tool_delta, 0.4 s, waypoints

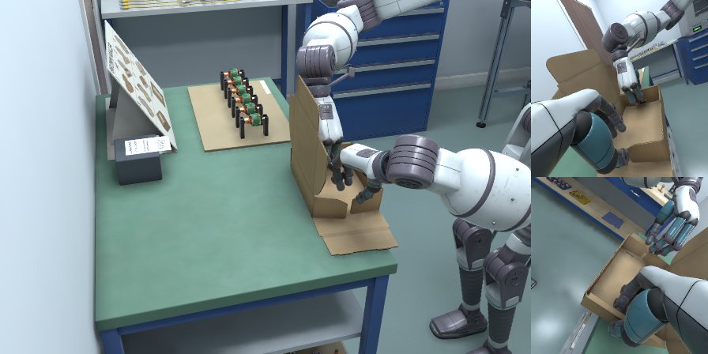R 150 740 1228, -8 97 24, 19 25 -95, 4, tips 25 40 153, 33 63 152, 9 64 152. L 196 695 1009, -9 95 31, 61 29 -73, 30, tips 21 -33 153, 34 -83 154, 9 -83 155. Base. Camera 1656, 0 55 84, 100 0 0

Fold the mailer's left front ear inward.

R502499504500498494496t500534486i498490496m499490495 L507571481523504491499t500500500i500500500m500500500 B500500500
